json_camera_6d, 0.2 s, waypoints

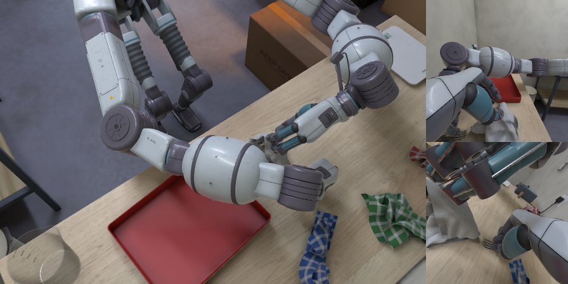R 258 128 989, 1 50 86, 79 -53 30, 0, tips 16 56 151, 30 55 152, 4 65 154. L 164 -19 939, -57 26 78, 54 -60 59, 22, tips 21 -37 153, 30 -79 154, 6 -79 154. Base. Camera 1790, 0 -50 -87
{"right": {"position": [0.258, 0.128, 0.989], "rotation": [-0.609, -0.683, 0.403, 0.793, -0.531, 0.300], "gripper": 0.000, "thumb": [0.016, 0.056, 0.151], "index": [0.030, 0.055, 0.152], "middle": [0.004, 0.065, 0.154]}, "left": {"position": [0.164, -0.019, 0.939], "rotation": [-0.619, -0.757, -0.208, 0.537, -0.601, 0.592], "gripper": 0.022, "thumb": [0.021, -0.037, 0.153], "index": [0.030, -0.079, 0.154], "middle": [0.006, -0.079, 0.154]}, "base": [0.000, 0.000, 0.000]}

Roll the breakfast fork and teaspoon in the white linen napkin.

{"right": {"position": [0.258, 0.135, 0.997], "rotation": [-0.609, -0.685, 0.399, 0.793, -0.528, 0.303], "gripper": 0.000, "thumb": [0.025, 0.085, 0.137], "index": [0.028, 0.041, 0.145], "middle": [0.006, 0.053, 0.149]}, "left": {"position": [0.162, -0.019, 0.946], "rotation": [-0.618, -0.758, -0.210, 0.536, -0.602, 0.592], "gripper": 0.022, "thumb": [0.021, -0.037, 0.153], "index": [0.030, -0.078, 0.154], "middle": [0.006, -0.080, 0.154]}, "base": [0.000, 0.000, 0.000]}
